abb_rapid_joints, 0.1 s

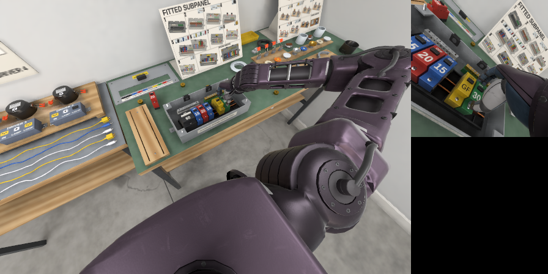R joints 107 82 -128 122 47 -47 59, 438 -319 923, 0 -1 -100, 100 -1 0, 39, tips 12 13 104, 19 64 105, 5 65 105, -8 36 47, -18 35 43. Torso joints 678. Base. Camera 104 -35 1380, 41 -23 -88, -50 -87 0
MoveAbsJ [107.2,82.1,-128.2,121.8,47.0,-46.7,58.9], vmax, fine, tool0;
g_MoveTo 38.5;
Set_thumb [12.0,13.4,104.5];
Set_index [19.3,64.5,105.3];
Set_middle [5.2,64.6,104.9];
Set_ring [-8.2,36.2,46.8];
Set_little [-18.3,34.8,43.2];
Set_torso [677.9];
Set_base [0.0,0.0,0.0];

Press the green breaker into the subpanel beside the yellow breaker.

MoveAbsJ [107.6,82.6,-127.7,122.5,47.4,-47.6,58.4], vmax, fine, tool0;
g_MoveTo 23.8;
Set_thumb [15.4,39.4,98.4];
Set_index [18.1,52.0,103.1];
Set_middle [5.5,53.2,102.2];
Set_ring [-8.2,36.4,46.5];
Set_little [-17.8,34.1,43.7];
Set_base [0.1,0.1,0.0];
